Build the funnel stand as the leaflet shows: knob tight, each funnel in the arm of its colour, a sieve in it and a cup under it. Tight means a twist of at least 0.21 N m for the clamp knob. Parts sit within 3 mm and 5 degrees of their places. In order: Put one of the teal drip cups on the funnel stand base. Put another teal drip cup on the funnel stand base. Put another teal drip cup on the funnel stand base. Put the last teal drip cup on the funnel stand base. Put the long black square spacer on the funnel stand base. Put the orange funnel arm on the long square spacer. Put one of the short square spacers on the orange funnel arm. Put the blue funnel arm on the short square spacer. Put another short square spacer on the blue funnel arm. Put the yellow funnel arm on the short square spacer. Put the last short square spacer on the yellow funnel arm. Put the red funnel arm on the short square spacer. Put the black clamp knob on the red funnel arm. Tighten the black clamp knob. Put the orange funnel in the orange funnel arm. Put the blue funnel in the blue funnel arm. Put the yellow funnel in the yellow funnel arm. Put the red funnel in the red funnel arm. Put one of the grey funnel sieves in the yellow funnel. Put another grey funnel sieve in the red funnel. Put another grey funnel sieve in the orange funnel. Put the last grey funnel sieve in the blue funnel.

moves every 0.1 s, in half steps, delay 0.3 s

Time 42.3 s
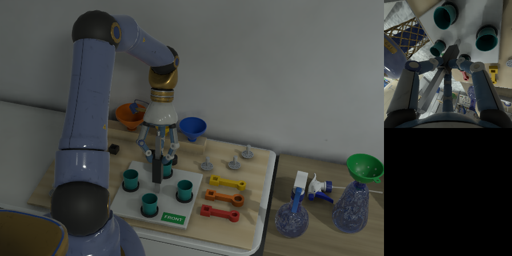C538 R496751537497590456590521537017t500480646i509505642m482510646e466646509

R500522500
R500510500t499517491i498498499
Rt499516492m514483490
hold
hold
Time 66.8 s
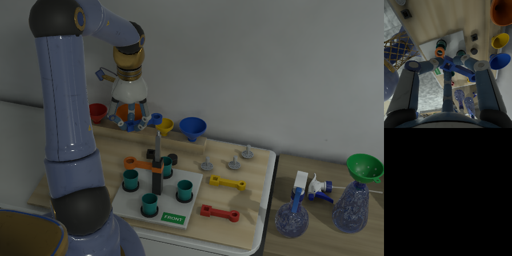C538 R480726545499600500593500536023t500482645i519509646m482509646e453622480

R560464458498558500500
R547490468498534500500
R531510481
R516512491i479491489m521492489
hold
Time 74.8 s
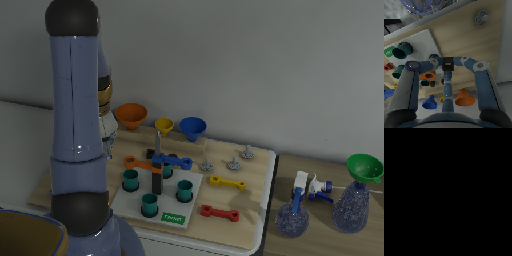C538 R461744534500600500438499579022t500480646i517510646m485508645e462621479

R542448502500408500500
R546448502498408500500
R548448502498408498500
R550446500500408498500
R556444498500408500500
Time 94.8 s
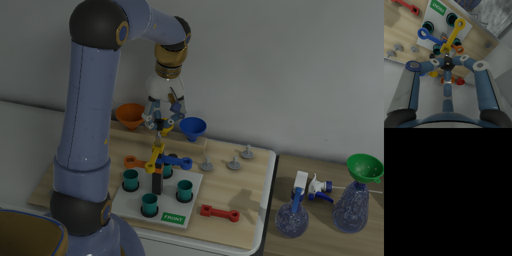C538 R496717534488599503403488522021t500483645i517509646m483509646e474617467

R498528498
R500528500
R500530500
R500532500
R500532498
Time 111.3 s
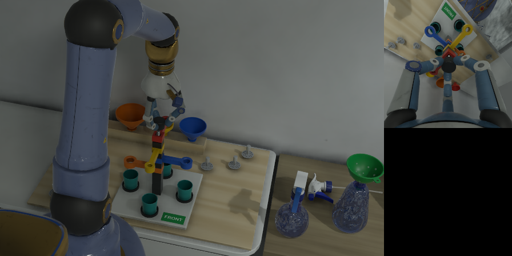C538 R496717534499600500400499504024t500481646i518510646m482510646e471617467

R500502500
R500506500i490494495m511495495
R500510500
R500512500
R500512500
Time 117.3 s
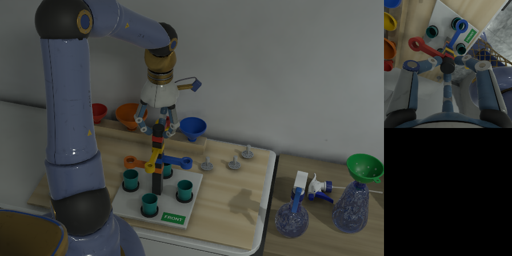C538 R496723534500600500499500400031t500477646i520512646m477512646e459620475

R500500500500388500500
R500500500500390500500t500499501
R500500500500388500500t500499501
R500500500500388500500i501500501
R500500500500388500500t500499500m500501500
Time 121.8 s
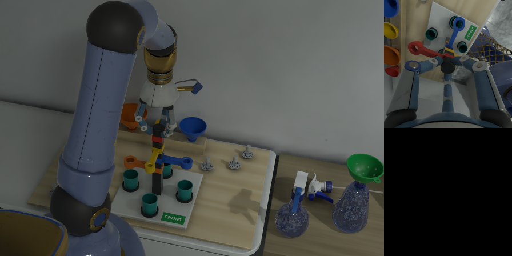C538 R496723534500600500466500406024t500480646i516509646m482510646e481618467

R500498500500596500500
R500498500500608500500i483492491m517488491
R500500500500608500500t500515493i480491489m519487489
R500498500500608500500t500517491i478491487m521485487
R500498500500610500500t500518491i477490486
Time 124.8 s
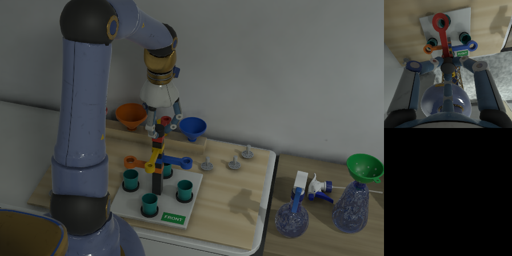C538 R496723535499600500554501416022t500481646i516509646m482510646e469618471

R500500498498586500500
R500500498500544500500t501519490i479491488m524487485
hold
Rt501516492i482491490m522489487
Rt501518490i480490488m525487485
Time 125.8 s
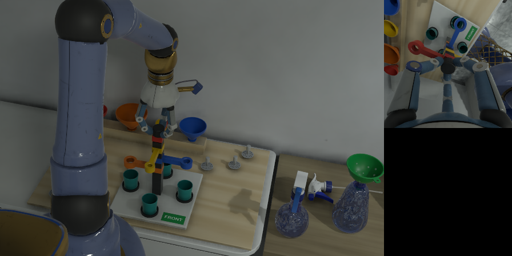C538 R496723535499600501469500405024t500480647i515511646m480509647e467618472

R498500498498434498500t500498499i502502500m498502500
R500500500500402498500t500496499i505502500m498502500
R500498500500390500500t500496500m499502500
R500498500500390502500
R500500500500388500500i502500500
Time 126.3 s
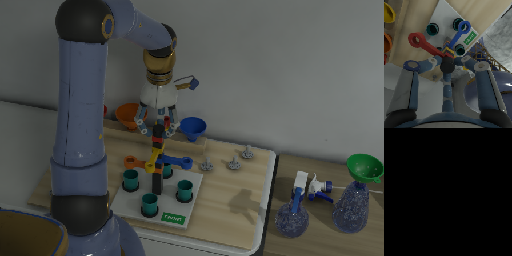C538 R496723534500600500509500400031t500476646i519513646m478511647e467618471

R500500500500388500500
R500500500500390500500
R502500500500390500500
R500500500500388500500
R500500500500388500500
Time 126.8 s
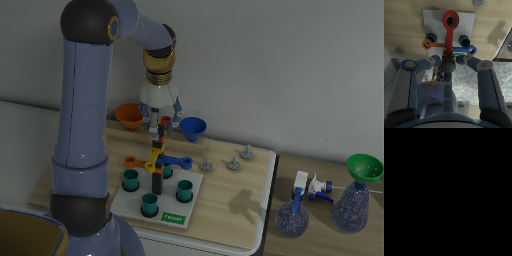C538 R496723534500600500589500453036t500474646i522513646m478512647e470618470

R500500500500388500500
R500500500500390500500
R500498500498388500500
R500498500498388500500
R500500500500388500500
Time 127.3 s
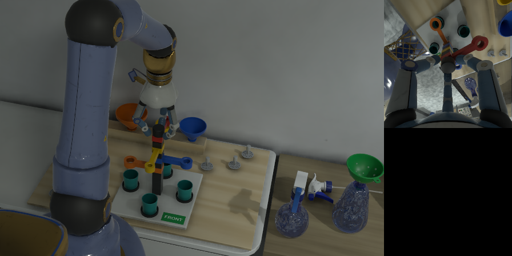C538 R496723534500600501587500549036t500474646i522513646m478512647e472618469

R500500500500390500500
R500500500500390500500
R500500500500388500500
R500500500500388500500
R500498500500390500500
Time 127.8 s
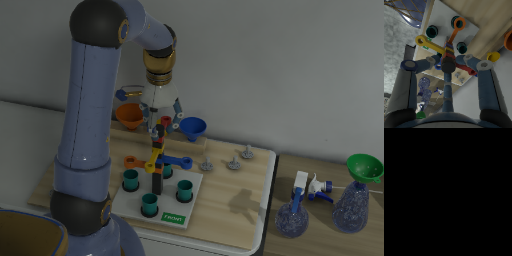C538 R496723534500600500505500600036t500474646i522513646m478512647e474618469

R500500500498388500500
R500500500498388500500
R500500500500390500500
R500500500500390500500
R500500500500390500500
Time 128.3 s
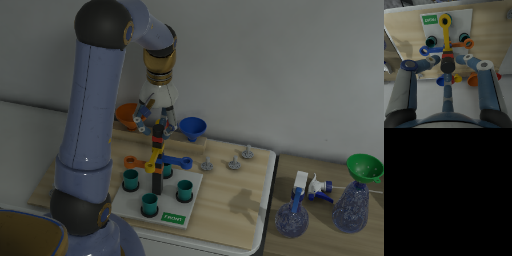C538 R496723534500600500419500558036t500474646i522513646m478512647e476618468

R500500500500388500500
R500498500500388500500
R500498498500390500500
R500500500502390500500
R500500500502404500500
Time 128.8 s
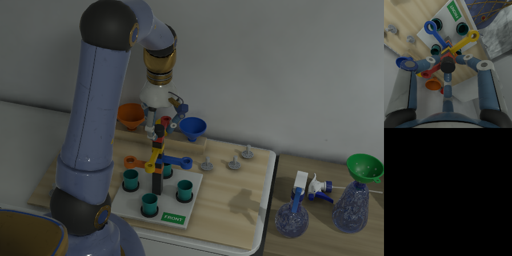C538 R496723534500600500407500463036t500474646i522513646m478512647e478618468

R500500500500430500500
R500500500500450500500
R500500500500458500500e514502495
R500500498500462500500e540506490
R500500498500464500500e563512484
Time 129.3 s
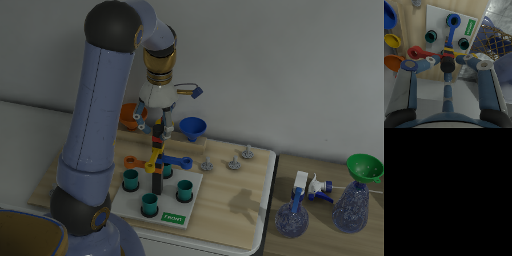C538 R496723534500600500454500411036t500474646i522513646m478512647e480618467

R502498500500476500500
hold
hold
hold
Rt500502500i498499500m503499500
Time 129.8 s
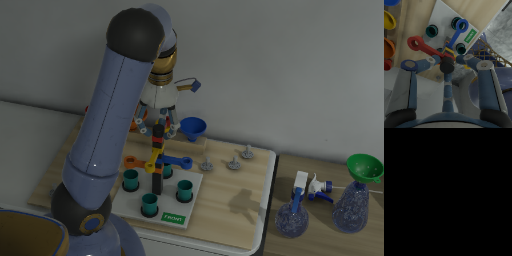C538 R496723534500600500481500402036t500474646i522513646m478512647e489620464

Rt500508500i493496500m505498500
Rt500510500i492495500m505497500
Rt500505500i496497500m505497500
R500500500t500501499i499499499m502499499
Rt500508496i491494495m511494495
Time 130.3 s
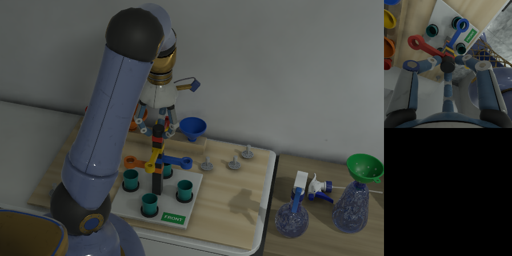C538 R496723534500600500481500402026t500479647i518511647m481511647e489620464

Rt500515492i482489489m518489489
Rt500519490i478487486m523487485
R500500500502508500500t500518491m522487486
R500498500500544500500
R500498500500582500500m521487487
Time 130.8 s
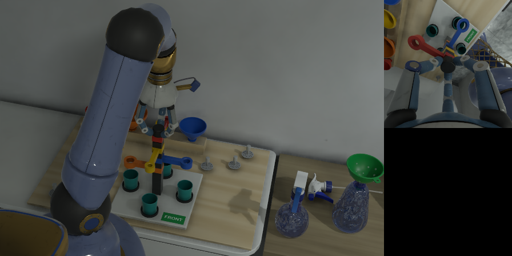C538 R496723534500600500481500402023t500481646i517510646m483510646e489620464

R500498500500604500500
R500498498500610500500
R500498498500610500500
R500498498500608500500
R500498498500608500500
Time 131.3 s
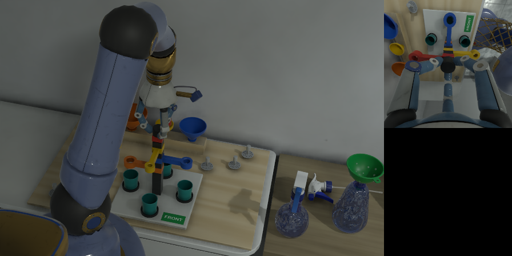C538 R496723534500600500423500436022t500481646i517510646m483510646e485619465

R500498498500608500500
R500498498500610500500
R500498498500610502500
R500498498500610502500
R500498498500608500500
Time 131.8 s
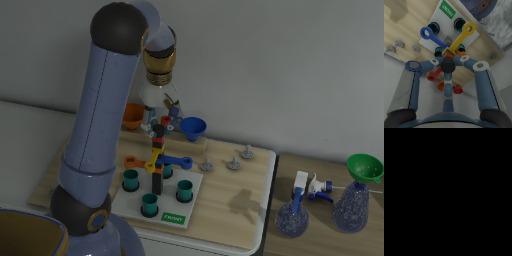C538 R496723535500600500404500528022t500481646i516510646m483510646e481618466

R498498498500608500500
R498498498500608500500
R500500498500608502500
R498498498500608502500
R498498498500608500500
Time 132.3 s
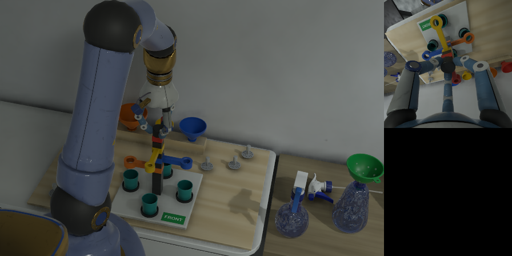C538 R496723534500600500469500595022t500481646i516510646m483510646e479618467

R498500498500610500500
R498498500500610500500e500500500
R498498500500608500500
R500500500500608500500
R498500500500608500500
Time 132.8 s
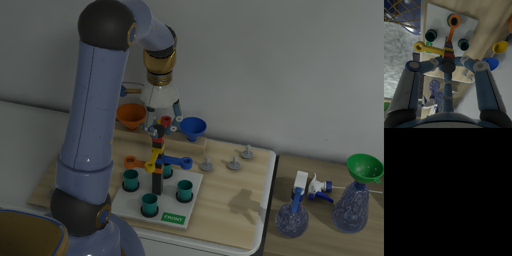C538 R496723534500600500562500578022t500481646i516510646m483510646e477618468

R498498500500608500500
R500498500502608500500
R500500500502608500500
R500500500500608500500
R500498500500610500500
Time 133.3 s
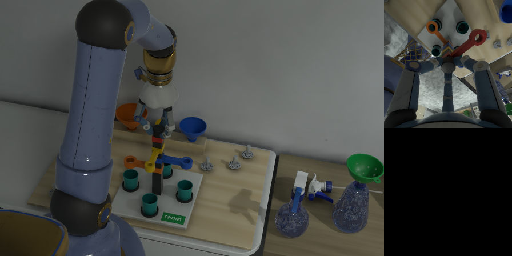C538 R496723534500600500600500493022t500481646i517510646m483510646e475618468

R500498500500610500500
R500500500500608500500
R500500500500608500500
R500498500500610500500
R502498500500602500500
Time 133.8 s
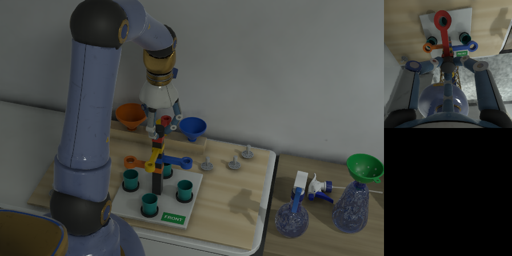C538 R496723534499600500550500413022t500481646i517510646m484510646e473618469

R502500500500566500500
Ri479486488
hold
hold
Rt500509496i489493494m511493494
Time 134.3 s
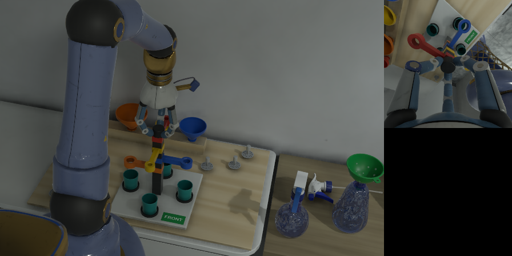C538 R496723534499600500484500401022t500481646i517510646m483510646e472618470

Rt500501500i500500499m501500500
R500500498t500499500i501500500m499500500
R500500498500492500500t500499500i501501500m499501500
R500500498500456500500t500498500i501501500m499501500
R500500500500416500500t500498500i502501500m498501500
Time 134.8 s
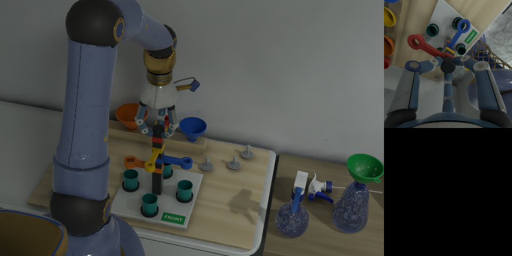C538 R496723534500600500484500401026t500479647i518511646m482511647e472618470

R500500500500396500500t500497499i503501500m498501500
R500500500500390500500t500498499i502501500
R500500500500390500500t500499500m498501500
R500498500500390500500i501500500
R500498500500390500500t500499501
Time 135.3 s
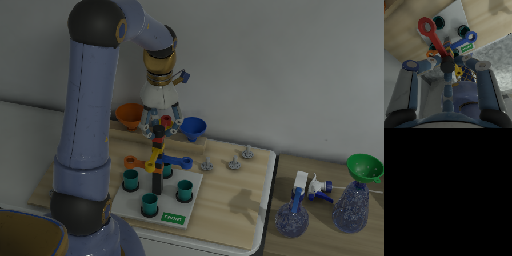C538 R496723534500600500551500414032t500475646i521512646m480512647e473618469

R500500500500390500500i501501500
R500500500500390500500
R500500500500390500500
R500500500500390500500
R500500500500390500500
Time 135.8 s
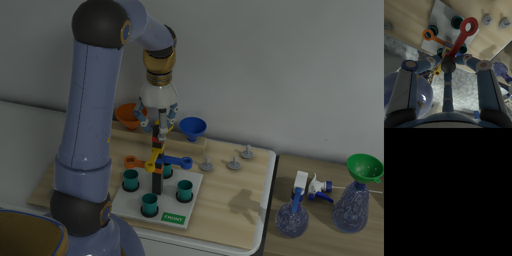C538 R496723534500600500600500495035t500474647i522513646m478513647e475618468

R500500500500390500500
R500500500500388500500e516500495
R500500500500388500500
R500498500500390500500
R500500500500390500500
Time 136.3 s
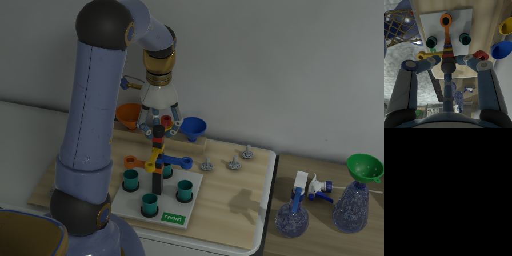C538 R496723534500600500558500581035t500474647i522513646m478513647e477618468

R500500500500390500500
R500500500498390500500
R500498500500390500500
R500500500500390500500
R500500498500390500500
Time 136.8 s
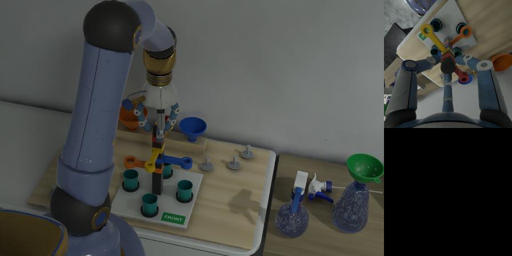C538 R496723534500600500464500593035t500474647i522513646m478513647e480618467

R500500500500390498500
R500498500500390498500
R500498500500390500500
R500500500500390500500
R500500500500390500500
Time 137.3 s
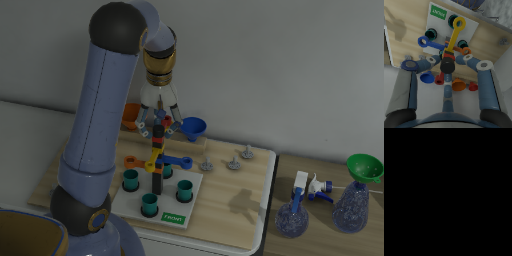C538 R496723534500600500402500521035t500474647i522513646m478513647e482618466

R500500500500392500500
R500500500500390500500
R500500500500392500500e522504493
R500500500500408500500
R502500500500424500500
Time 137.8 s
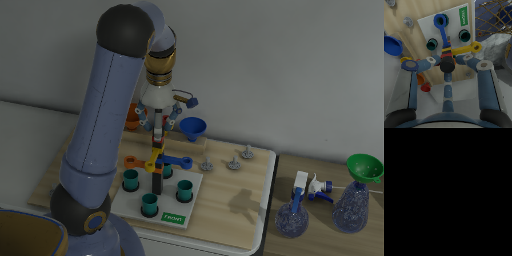C538 R496723534500600500422500438035t500474647i522513646m478513647e485619465

R500500500500434500500e534508491
R500500500502452500500e547512488
hold
hold
R498498500500500500500
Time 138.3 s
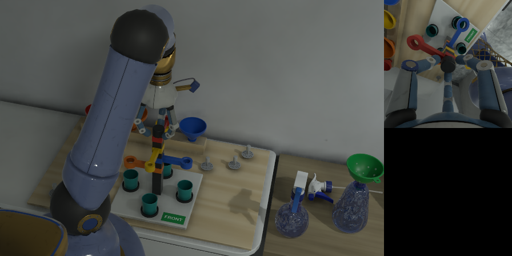C538 R495723534500600500485500401035t500474647i522513646m478513647e491620464

hold
Rt500501500m501500500
Rt500505500i496497501m504498500
Rt500505500i492495501
R500500500t500505500i496497500m504497500
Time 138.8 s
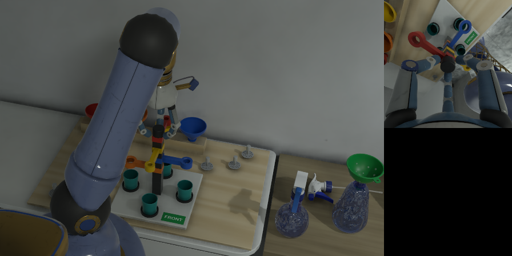C538 R496723534500600500490500401035t500474647i522513646m478513647e494621463

Ri495497500m504497500
Rt500501500i498498499m503498500
Rt500508496i488493494m509495495
Rt500515493i481489489m517491490
Rm516491491
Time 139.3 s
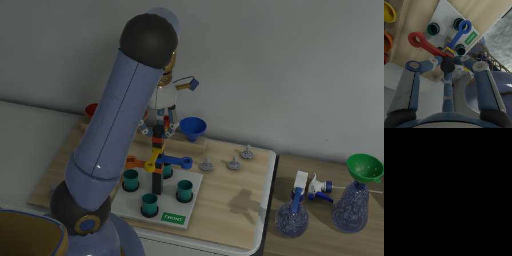C538 R496723534500600500490500401026t500479647i518511648m482510647e494621463

R500500500500526500500t500513494e508504498
R500500500500568500500
R500500500500598500500
R500500500500610500500t500515493i481488489m517489490
R500500500500610502500t500517492i479486487m519488488
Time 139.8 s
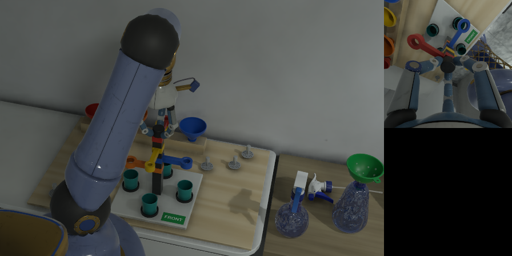C538 R496724534500600500469500405023t500480646i516510647m484510646e495621463

R500500498500610502500t500518491i477485485m521487487
R500500498498608500500
R500498498498610500500i477486486
R500498498500608500500i478486486
R500500498500608500500
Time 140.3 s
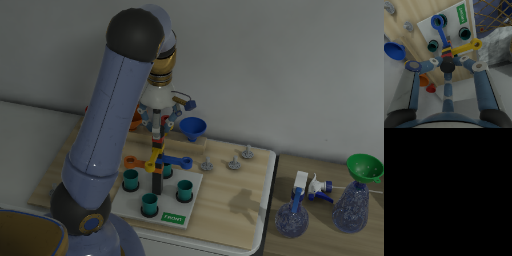C538 R496724534500600500404500473022t500480646i516510646m484510646e488619465

R500500498500608500500
R500498498500610502500
R500500498500608502500
R500500498500608500500
R500500498498608500500t500518491i479484486
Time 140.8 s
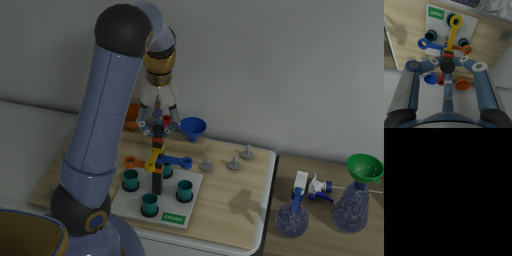C538 R496724534500600500424500565022t500480646i515510646m483510646e483619466

R498500496500610500500
R498500496500608500500
R498500496500608500500
R498500498500608502500
R498500498500608502500
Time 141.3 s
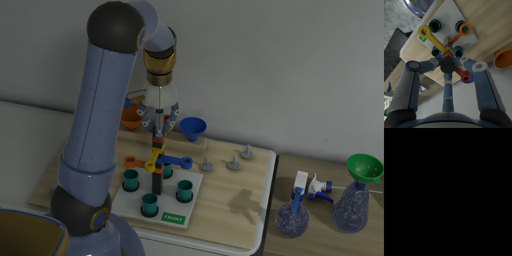C538 R496724534500600500511500599022t500481646i516510647m484510646e480618467

R498500498500608500500
R498500498500610500500
R498500498500610500500
R498500498500608500500
R498500498500608500500e498500500
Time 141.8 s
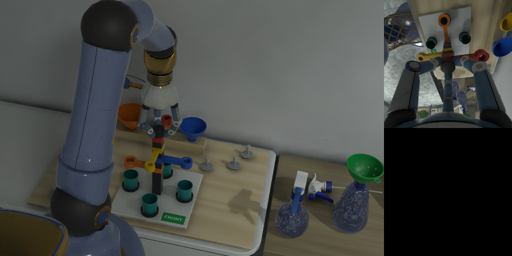C538 R496724534500600500588500547022t500481646i516510647m484510646e477618468

R498500498500610500500
R498500500500610500500
R498500500500608500500
R498500500500608500500m520486486
R498500500500610500500
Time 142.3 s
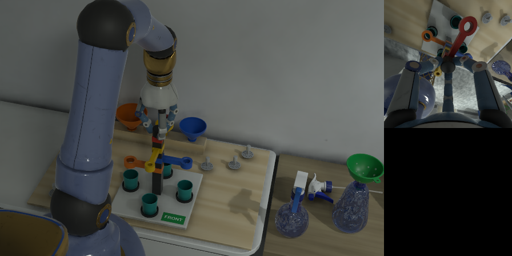C538 R496724534500600500588500453022t500481646i516510647m484510646e476618468

R498500500500610500500
R500500500500608500500
R500500500500582500500
R500500500500540500500
hold
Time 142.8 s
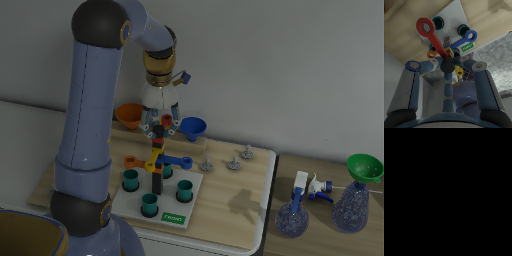C538 R496724534500600500520500402022t500480646i516510647m484510646e474618469

Rt500513494i484488491m513490492
Rt500512495i485489492
Rt500506498i493494497m506495497
Rt500501500i499500500m501500500
Rt500499500i501500500m500501500
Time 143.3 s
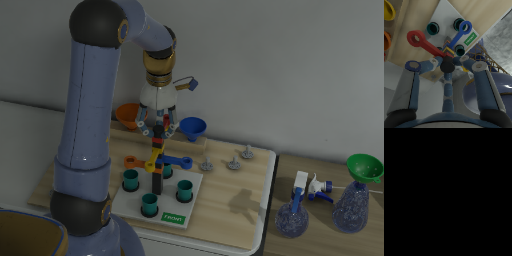C538 R496724534500600500493500400023t500480646i516510647m484509646e473618469

Rt500499499i501501499m499501499
R500500500500472500500t500498499i501501499m499501499
R500500500500430500500t500497500i503501500m498501500
R500500500500400500500t500497500i504501500m497502500
R500500500500390500500t500499500m498501500
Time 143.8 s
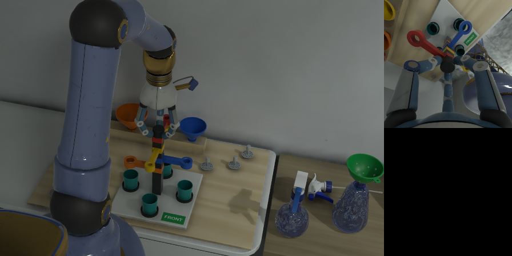C538 R496724534500600500500500400027t500477646i518511647m482511646e473618469

R500500500500390500500i503502500m498501500
R500500500500390500500t500499500i502501500
R500500500500390500500i501501500m498501501
R500498500500390500500
R500498500500390500500
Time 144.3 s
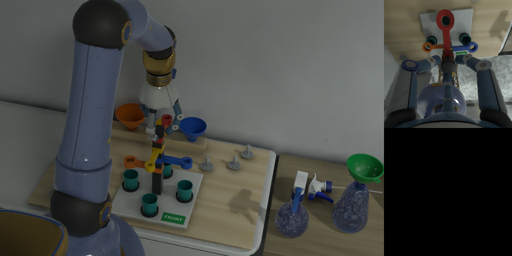C538 R496724534500600500581500442034t500475646i523513647m479513646e475618468

R500500500500390500500e516500497
R502500500500390500500
R502500500500390500500
R500500500500390500500
R498500500498390500500
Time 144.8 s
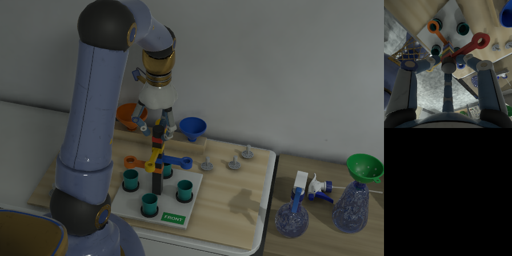C538 R496724534500600500593500536036t500474646i523513647m478513647e478618467

R500500500498390500500
R500500500500390500500
R500500500500390500500
R500498500500390500500
R500498500500390500500
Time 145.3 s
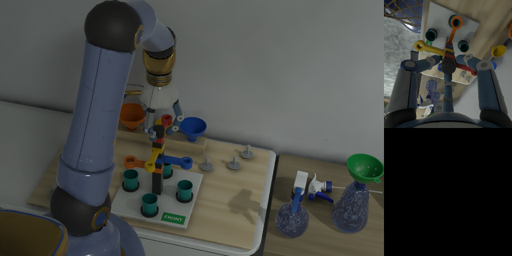C538 R496724534500600500521500598036t500474646i523513647m478513647e480618467

R500500500500390500500
R500500500500390500500
R500500500500388500500
R500500500500388500500e520504495
R500500500500390500500
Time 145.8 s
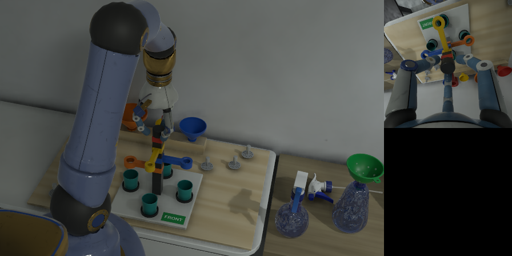C538 R496724534500600500437500578036t500474646i523513647m478513647e482618466

R500500500500418500500
R500500500500460500500
hold
hold
Ri499499500m500499500
